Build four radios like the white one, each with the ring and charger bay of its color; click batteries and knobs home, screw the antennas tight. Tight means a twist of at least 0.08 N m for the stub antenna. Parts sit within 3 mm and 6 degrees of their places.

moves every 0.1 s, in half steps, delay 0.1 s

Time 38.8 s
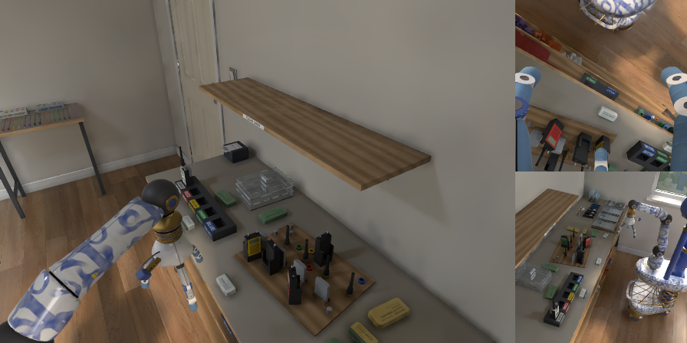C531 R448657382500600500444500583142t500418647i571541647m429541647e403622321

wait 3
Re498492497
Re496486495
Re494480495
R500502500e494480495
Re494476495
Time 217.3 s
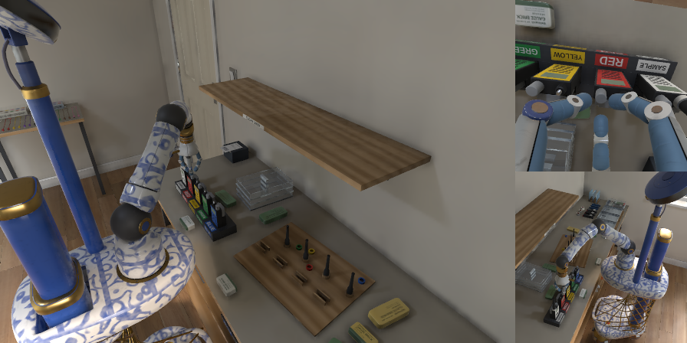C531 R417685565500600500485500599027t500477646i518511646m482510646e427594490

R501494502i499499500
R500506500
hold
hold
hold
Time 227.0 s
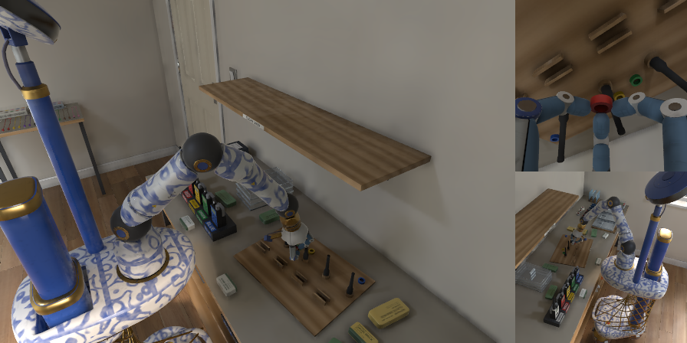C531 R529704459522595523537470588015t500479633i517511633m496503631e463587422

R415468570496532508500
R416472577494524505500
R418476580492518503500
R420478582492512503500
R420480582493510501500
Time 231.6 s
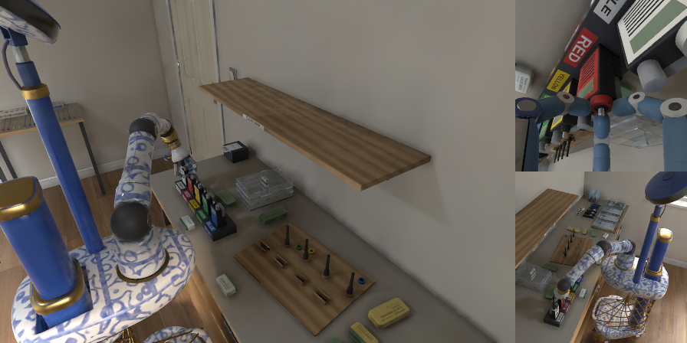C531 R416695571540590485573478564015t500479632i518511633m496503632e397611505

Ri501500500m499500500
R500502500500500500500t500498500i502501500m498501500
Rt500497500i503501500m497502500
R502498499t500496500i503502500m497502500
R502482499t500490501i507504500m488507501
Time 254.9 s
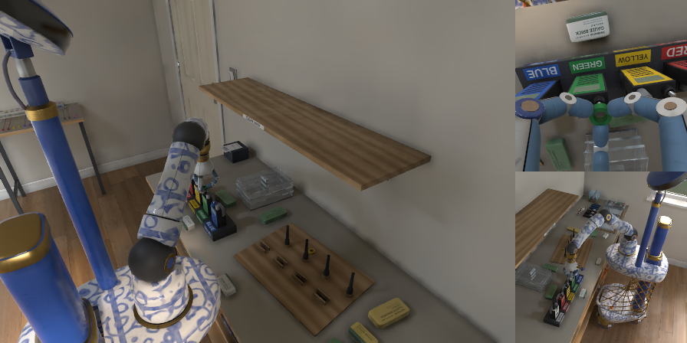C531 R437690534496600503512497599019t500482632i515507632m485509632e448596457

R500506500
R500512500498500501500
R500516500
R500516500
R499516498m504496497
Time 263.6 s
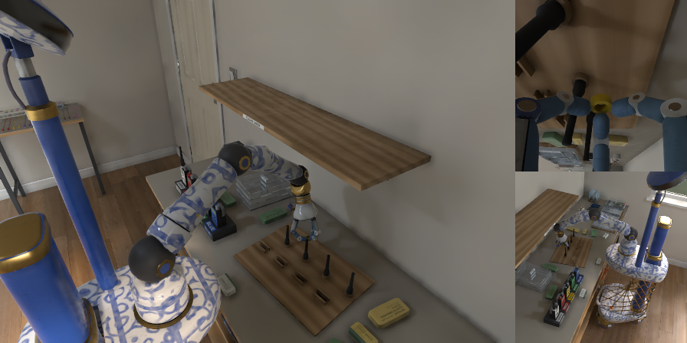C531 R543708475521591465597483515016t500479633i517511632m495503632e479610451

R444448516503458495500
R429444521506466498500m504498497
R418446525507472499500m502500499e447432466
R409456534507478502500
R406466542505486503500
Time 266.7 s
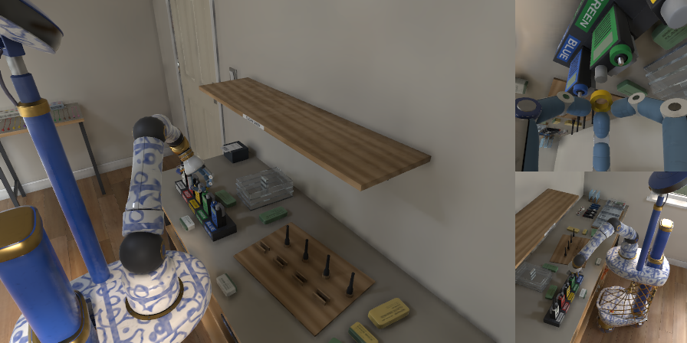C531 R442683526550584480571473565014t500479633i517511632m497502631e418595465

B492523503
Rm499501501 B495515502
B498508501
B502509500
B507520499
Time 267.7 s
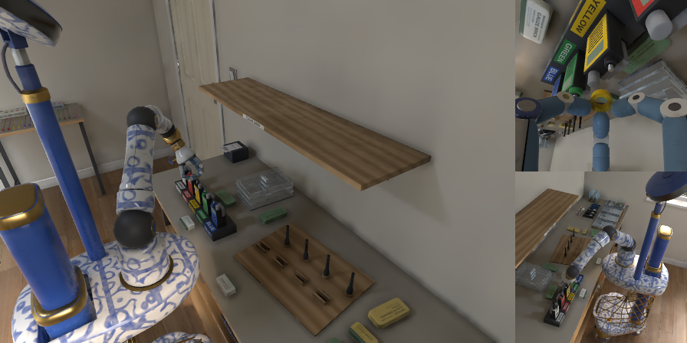C531 R430683549551584481570473566014t500479633i517511632m497502630e405595487

hold
hold
hold
hold
hold
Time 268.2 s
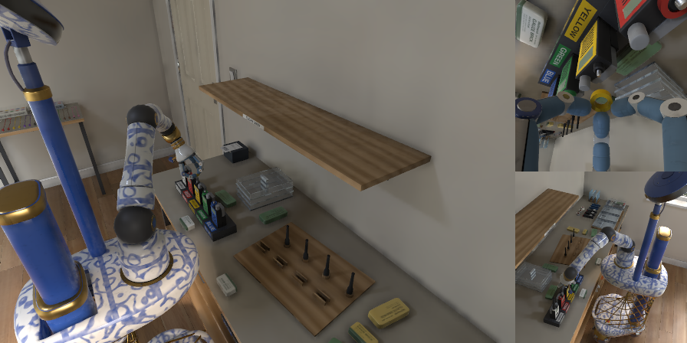C531 R429683552551584481570473566014t500479633i517511633m498502631e404595491

hold
R500498500502500506500
R502496499505500514500
R503496498509500521500
R502496496510500525500t500506496m500501500
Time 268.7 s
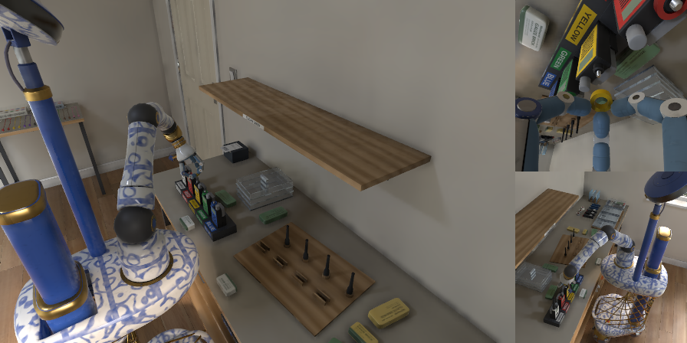C531 R429683552545587483572476565014t500479633i517511633m498502631e405593490

R500494497508500524500
R500492497506500518500
R499494498503500508500i495493496m502498498
R499496498500500497500
R497500500495500486500i495492495m500499499
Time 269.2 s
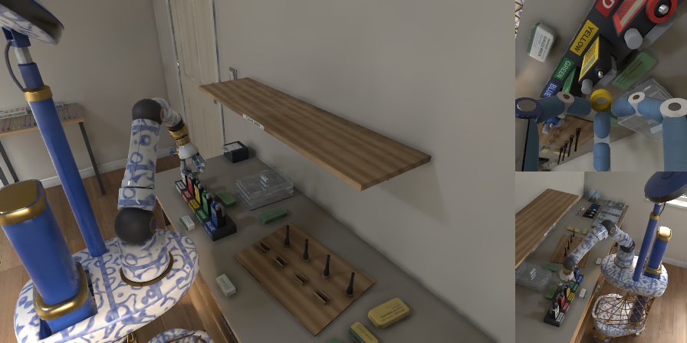C531 R429682551532594488575483564014t500479633i517511633m498502630e411588486

R497504500491500479500
R494510499492500476500
R496516498493498478500
R497526500495498484500
R500532500495500491500
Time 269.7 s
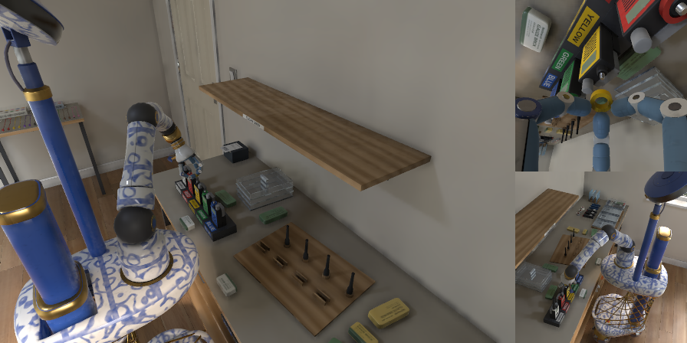C531 R428684551548586482571474566014t500479633i517511633m497502630e405593490

R500522500
hold
R500500500502500499500
R500500500m501501500
hold
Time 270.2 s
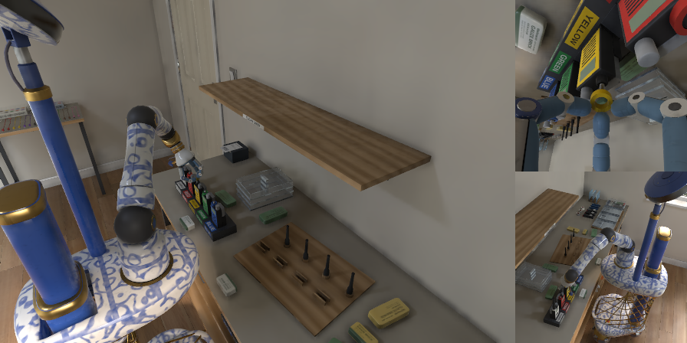C531 R428688551551584481570473566014t500479633i517511633m497502630e403596492

R500496500
R500482500500500503500i495493496m502498498
R500468500502500506500
R502466499504500512500m500499500
R503472498506498518500
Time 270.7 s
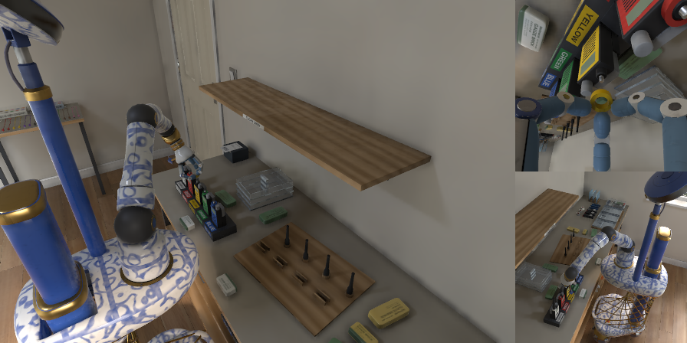C531 R428684551548586482571474566014t500479632i517511633m498502630e404594491

R504480499510498525500
R504488499510498533500
R504494499513498536500
R504500499514498537500
R504506499513496536500
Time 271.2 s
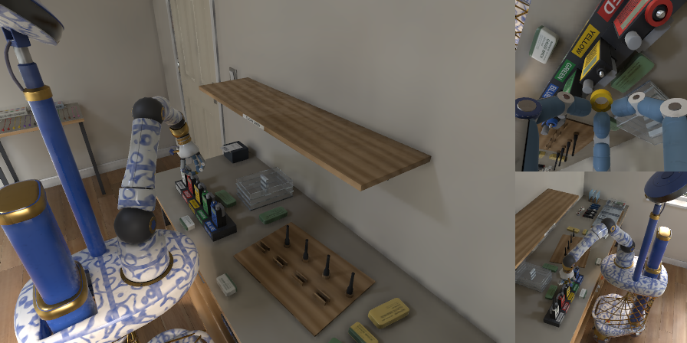C531 R428681551525597492574487566014t500480632i517511633m498502630e413586484

R504512499513496533500
R503520500511496524500
R502526499508496517500
R500532500505498509500
R500534500
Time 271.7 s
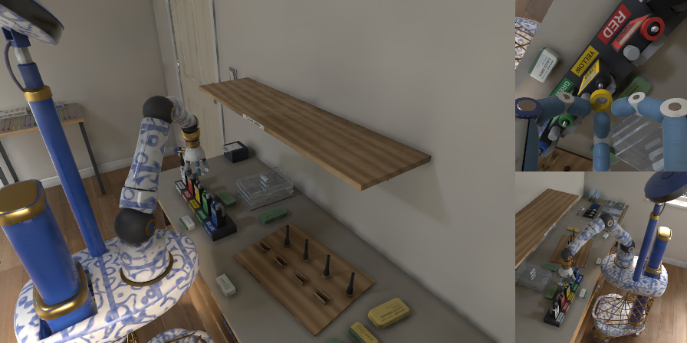C531 R428686551503600501574497568014t500480632i517511633m498502630e422584480

R500522500501500502500
Ri495492495m501501499
hold
hold
R502506499502500499500
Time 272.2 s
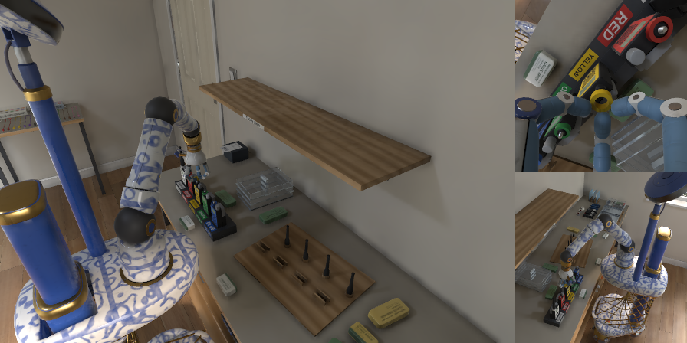C531 R428689552502600502574498568014t500480632i518511633m498503630e423585481

R502512499
R502514499500500497500
R500516500
R499516498
R499514498
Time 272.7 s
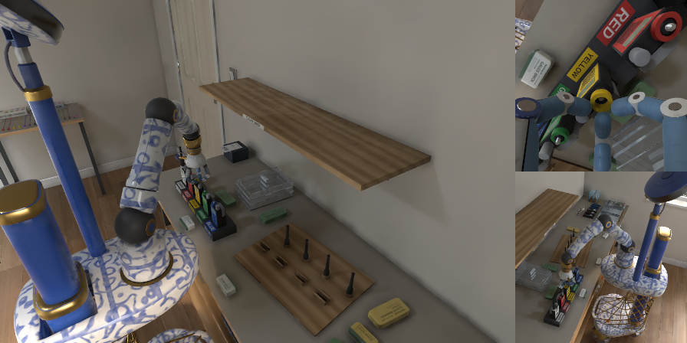C531 R428693551503600502574496567014t500480632i518511633m498503630e423586482

R500510500
R500510500
R500510500t500505497i494492495m500498500
R500508500
R500504500
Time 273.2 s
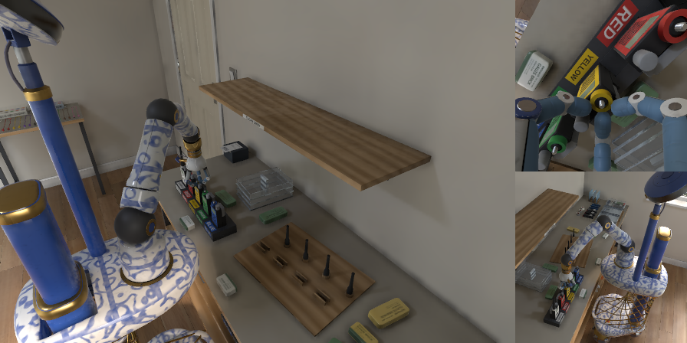C531 R428696551503600502574496567014t500479632i518511633m498503630e423587483

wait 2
Rt500503499i497496498
R500502500500502500500t500500501i499500500m500501500
Rt500499500i501500500m499501500
R500502500500500500500t500498500i502501500m498501500
Rt500497499i503501500m497501500
R500498500t500496500i503502500m497502500
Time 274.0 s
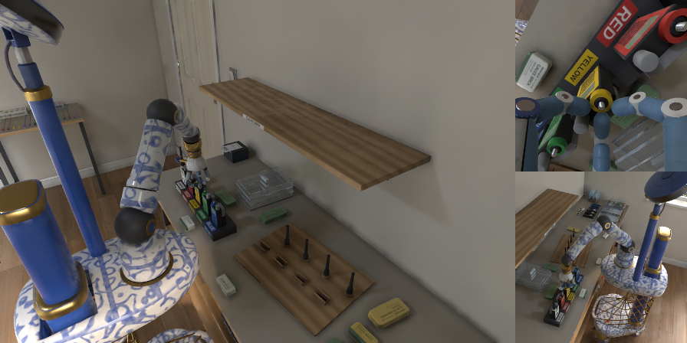C531 R428696552503600502574496567016t500478632i518512633m497503630e423588483

R500484500t500492500i507504500m488507501
R500468500t500495500i505503500m483509502
R503454498500498500500t500499500i503501500m484508502
R505448496500496500500i499499500
R513454490498490501500
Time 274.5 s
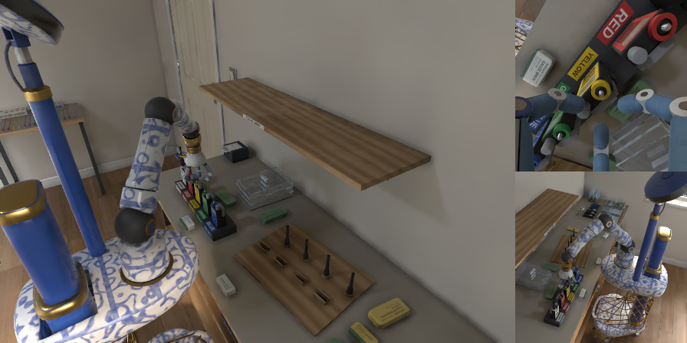C531 R429689551503600502573496568037t500472632i524515633m480511632e423585481

R523466484497482502500m498501501
R537476476495474504500
R544482469495468504500
R541486471497472502500
R531488478498478501500
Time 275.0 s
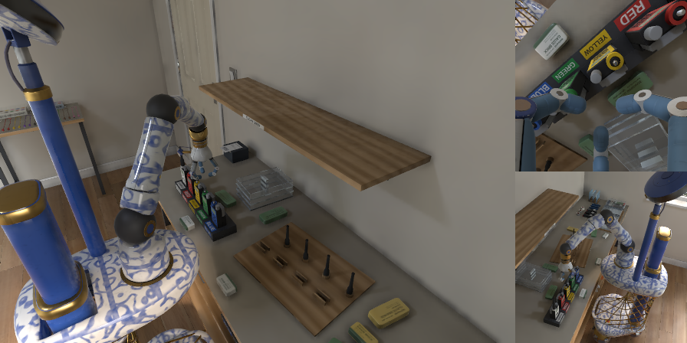C531 R437682546500600500558499582037t500473632i523514633m477513633e427581475

R516494488
R505498496500496500500
R500500500
hold
Rt500500501
Rt500494506i506503506m494504506
Rt500479513i521511514m479512514
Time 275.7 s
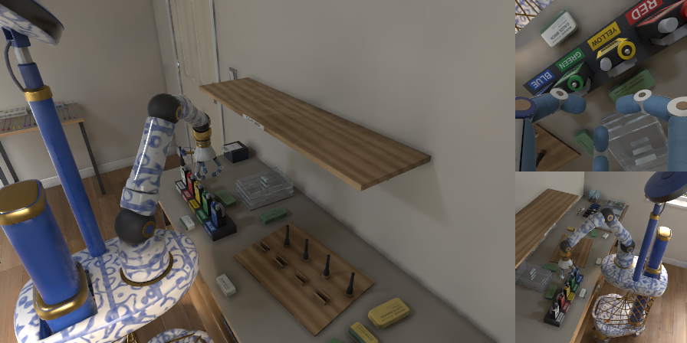C531 R439681543500600500552500586037t500473633i523514633m477513633e429580472

Rt500458515i533519515m467519515
Rt500454508i538522508m462522508
Rt500467501i531518501m470518501
Rt500483498
hold
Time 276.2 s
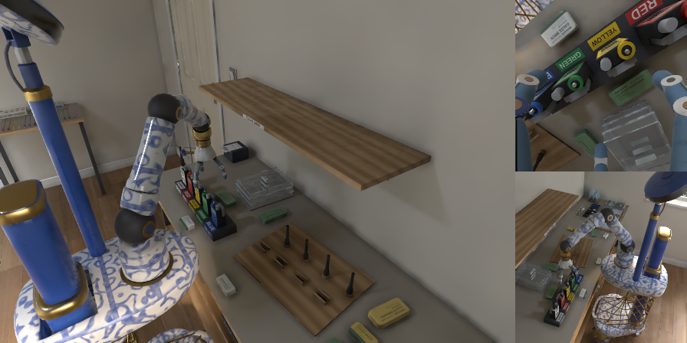C531 R439681544500600500552500586139t500422647i567539648m434539648e429580472

hold
R514500489500490500500t500505500i497499500m502499500
R528500478500478500500t500513500i492496500m507496500
R539502472502472499500i490494500m509494500
R541502471500470497500t500509499i491495499m509495499
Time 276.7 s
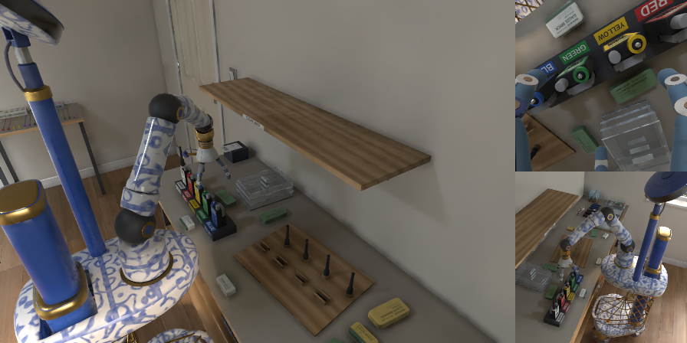C531 R443681541500600500543500590134t500427647i566538647m434538647e430580471

R542502470500468497500t500506499i492495499m508495499
R543502467500468497500i491495499m509495499
R543502467500468497500t500505500i490494500m510494500
R544502469500468497500t500505500i489494500m511494500
R544502469500470497500t500507500i489493500m511493500
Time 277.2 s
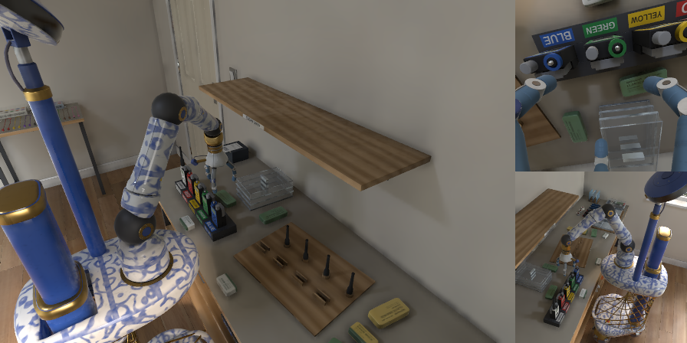C531 R454681533502600502515498599106t500437646i552530646m448530646e435577465

R542502470500470497500t500508500i490494500m510494500
R541502468500468497500t500508500i490494500m510494500
R544502469499468496500t500508500i489494500m511494500
R544502469499470496500t500508500i490494500m510494500
R542502470499470496500t500508500i490494500m510494500
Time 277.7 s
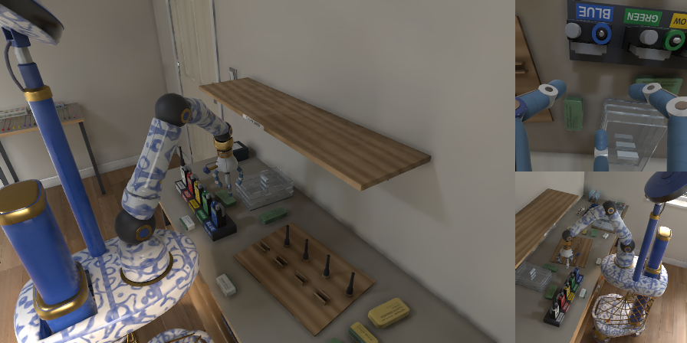C531 R466682524505600503486498599075t500448646i536521647m464521647e439576459

R543502467500468497500t500511500i490494500m510494500
R543502467499468496500t500512500i490494500m510494500
R542502470499468496500t500512500i491495500m509495500
R542502470499470496500t500512500i496497500m504497500
R544502469499470496500t500512500i497498500m503498500
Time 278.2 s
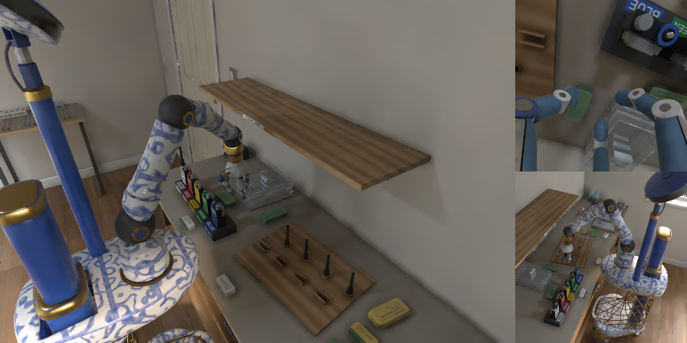C531 R477683516507600504458499591043t500465647i523513647m477513647e442576454

R544502469501468494500t500504499i494497498m506497498
R541502468501468494500t500517493i475486487m525486487
R541502468498470494500t500503500i499500500m501500500
R541502468498470494500t500510497i490494495m510494495
R542502470499468493500t500496504i513507506m487507506
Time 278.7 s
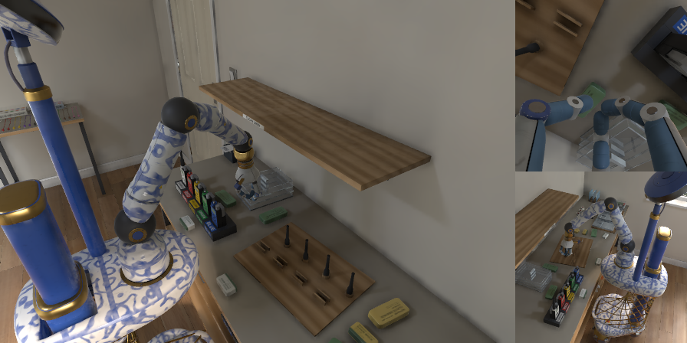C531 R489683508510599506434502575013t500480644i510506642m490506642e446576448

R541504468499468493500
R543504467499470493500
R542504470498470491500
R542502470498470491500
R542502470498470491500
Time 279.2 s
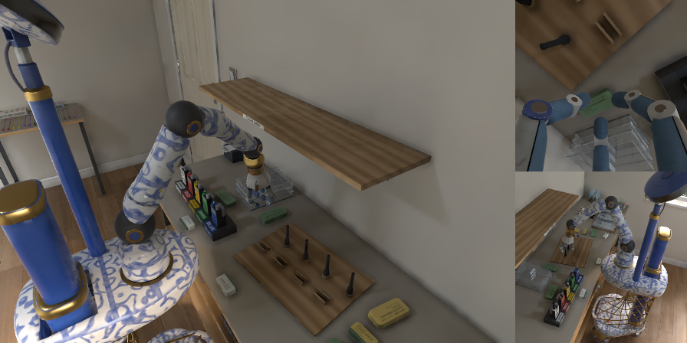C531 R500685500514599509416507554030t500477647i520511646m480511646e450576443

R541504468500470490500
R540504469500470490500
R538506471500472490500
R539508472498474491500
R536510472497474490500
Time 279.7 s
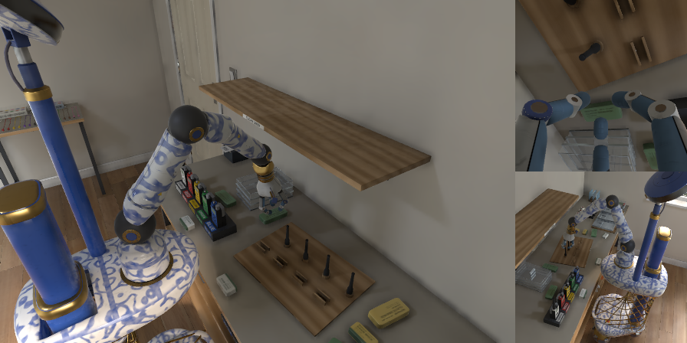C531 R511686492519597513406515529031t500477647i520511647m480511647e454577437

R535510473499474488500
R532512476499476488500
R528518478498480491500
R525524480498482491500
R519526485499488493500
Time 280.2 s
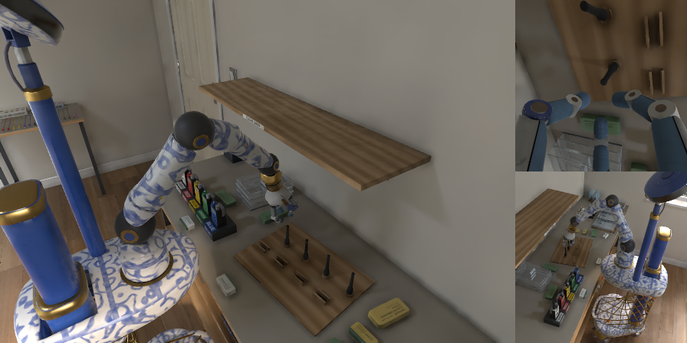C531 R519690486524596516403523508031t500477647i520511647m480511647e458579432

R511528491499492496500
R503518498
R500506500
hold
R500500500
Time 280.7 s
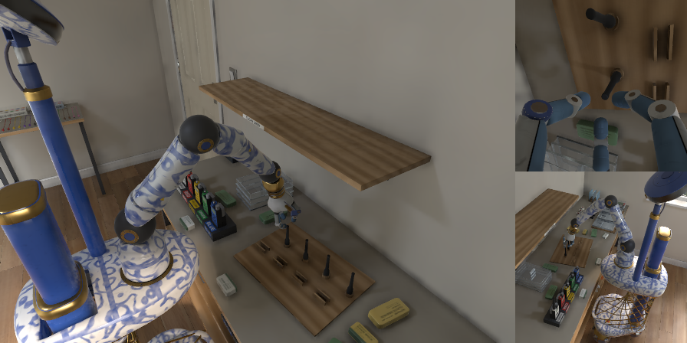C531 R521694485526595516403526503031t500477647i520511647m480511647e461582432

R500500497
R493498488496502508500
R486496475491504517500
R483506468489506521500
R484518467487504523500
R488536471489502521500
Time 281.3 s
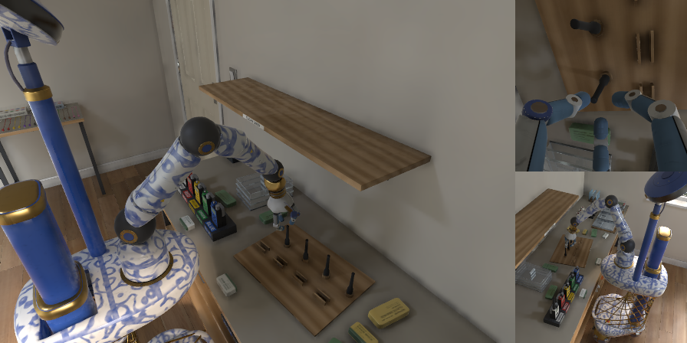C531 R519694480517598511402517504031t500477647i520511647m480511647e462583429

R492550481489498519500
R496556488491498515500
R502552496495500509500
R511546511496500505500
R518540529497498502500
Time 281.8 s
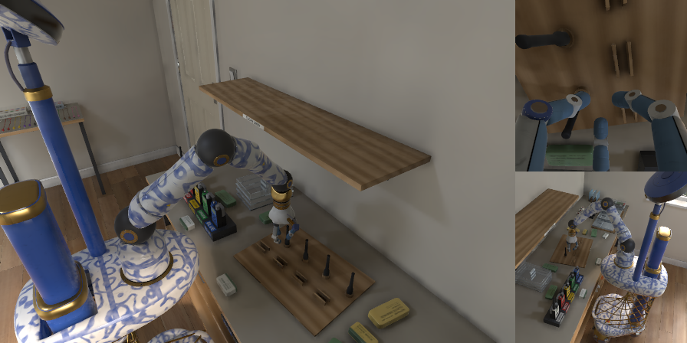C531 R517707475502600503400502504031t500477647i520511647m480511647e471591430

R523540540497496502500
R523540543
R517536532498498501500
R511530517499498498500
R505518506
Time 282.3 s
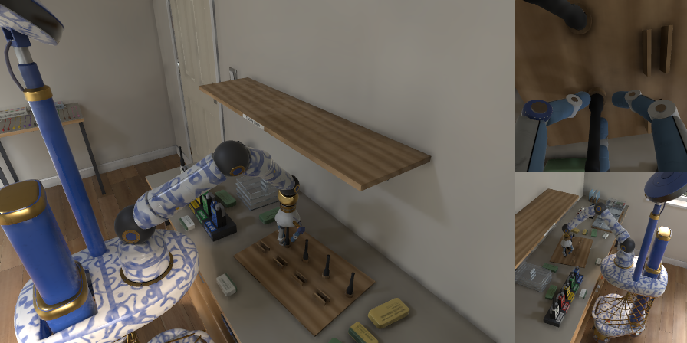C531 R522717484499600500400499501031t500477647i520511647m480511647e479603438

hold
hold
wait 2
Rt500504500i498499500m502499500
Rt500506500i496498500m504498500
Rt500506500
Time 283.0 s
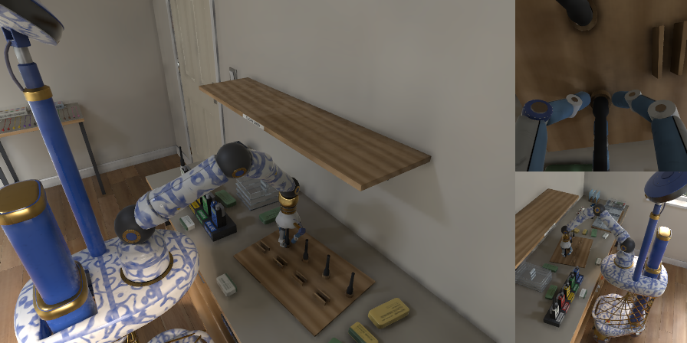C531 R523719485500600500400500501030t500477647i520511647m480511647e480605439

Rt500506500i496498500m504498500
Rt500506500i496498500m504498500
Rt500506500i496498500m504498500
Rt500501500i495498500m505497500
Rt500500499i498499500m500500499
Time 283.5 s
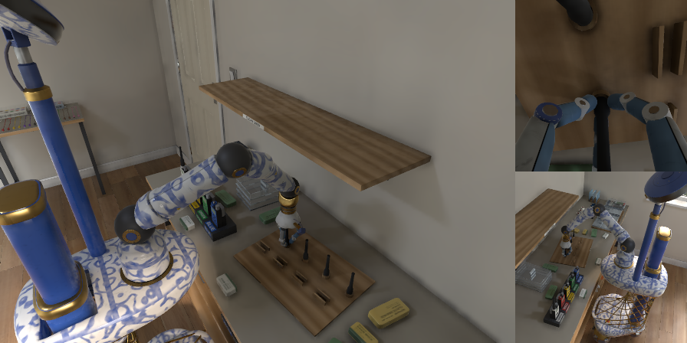C531 R523719485500600500400500501017t500486648i515508647m485509647e480605439

Rt500507496i494496496m507496496
Rt500513494i488493493m512493493
R500498500t500516492i484491490m517490490
R500484500
R498466501t500514493
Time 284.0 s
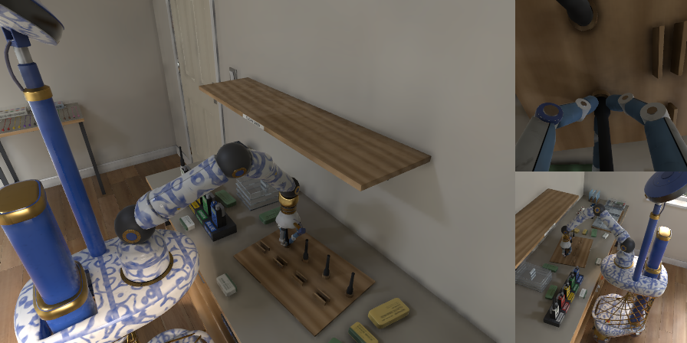C531 R523719485500600500400500501013t500488646i513508646m486508646e480605439

R492450503500498500500
R483442508500496500500t500513494
R465440520502488499500
R445444533502482496500
R426450545502474496500
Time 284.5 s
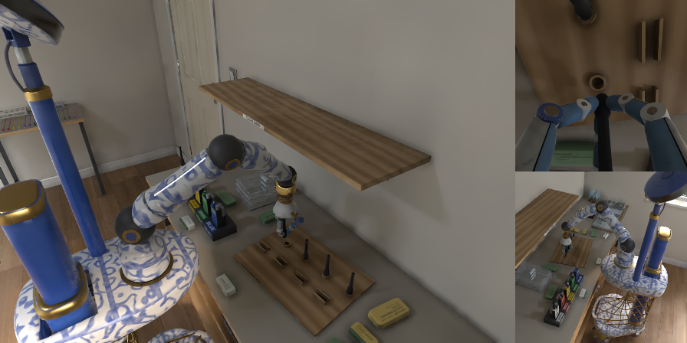C531 R519707487501600501400501497013t500488647i513508646m486509646e475596438

R414454552502470496500
R407458559502468499500
R407462562500468500500
R409464563498466501500
R411464564498466501500
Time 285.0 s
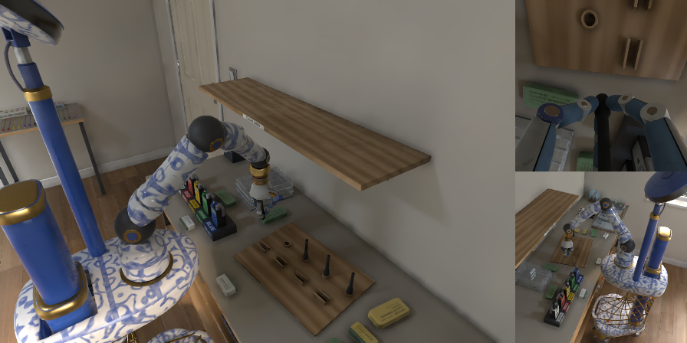C531 R497695501504600503404505471013t500488647i513508646m486509646e463585442

R409464565498466501500
R410466567497466502500
R412466566497466502500
R412466566500466503500
R409466565500466503500
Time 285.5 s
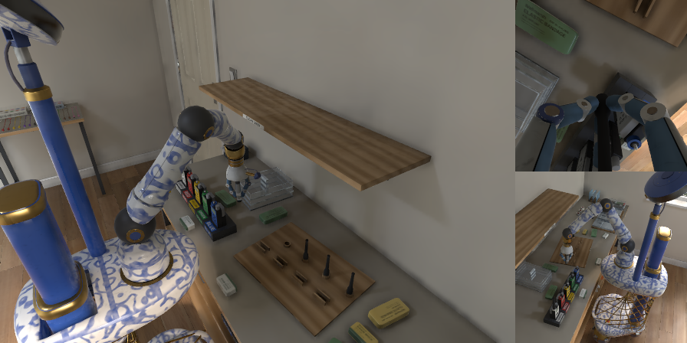C531 R473686518503600501418503443013t500488647i513508646m486509646e455582449

R409466565498466501500
R410468567498466501500
R410468567500466503500
R410472567500466503500
R410476567500466503500
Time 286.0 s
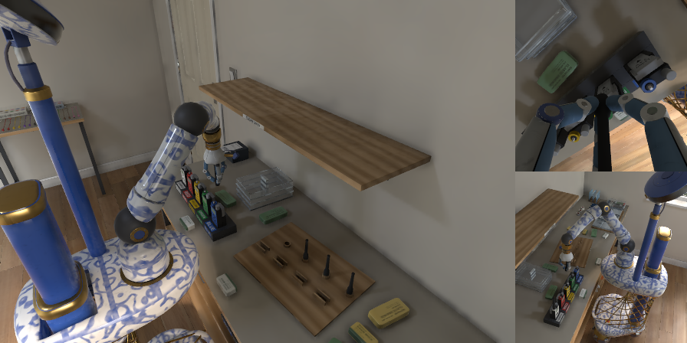C531 R449677535502600501440502420013t500488647i513508646m486509646e451583460

R414488562498468501500
R422500556498472501500
R440516544501478502500
R459528529501484502500
R478536514
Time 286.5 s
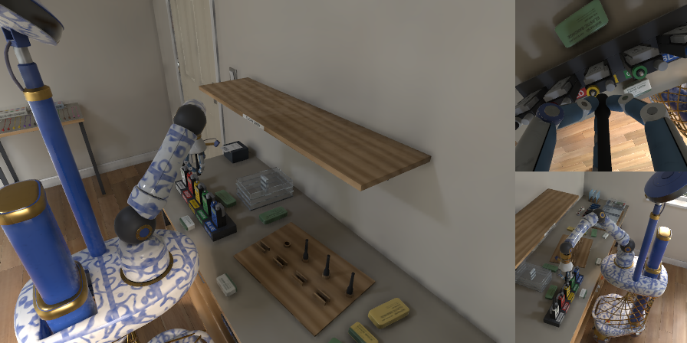C531 R428676551500600500463500407013t500488647i513508646m486509646e446590475

R491536507500496500500
R497522502
R500508500
hold
hold
